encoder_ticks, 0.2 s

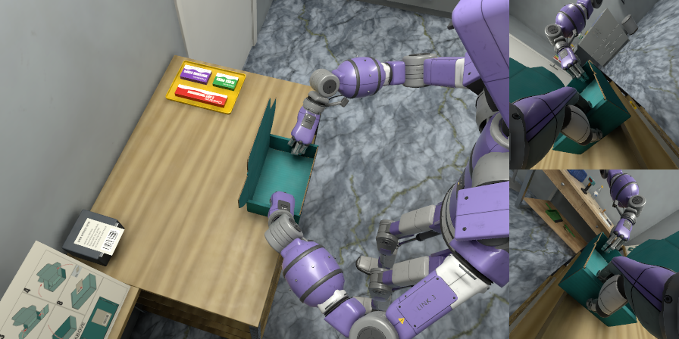R joints 42 37 -37 95 76 -64 -67, 460 -112 898, 25 8 -96, 1 100 9, 5, tips 15 37 123, 23 56 124, 7 56 125, -10 44 57. L joints 53 47 -55 97 84 -51 -62, 460 119 900, 25 -7 -97, -5 99 -9, 9, tips 15 -36 125, 23 -59 126, 6 -60 126, -10 -41 63. Torso joints 510. Base. Camera 379 554 1994, 15 -45 -88, -96 -29 -2
2530,2474,1631,3129,2917,1319,1281,5,15,37,123,23,56,124,7,56,125,-10,44,57,2650,2581,1418,3147,3007,1473,1348,9,15,-36,125,23,-59,126,6,-60,126,-10,-41,63,510,0,0,2048

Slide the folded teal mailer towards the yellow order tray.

2529,2470,1628,3117,2917,1319,1275,0,16,50,118,22,52,122,5,48,121,-10,43,57,2651,2575,1413,3133,3009,1467,1345,0,16,-43,123,23,-54,125,6,-57,124,-10,-40,65,509,0,0,2048
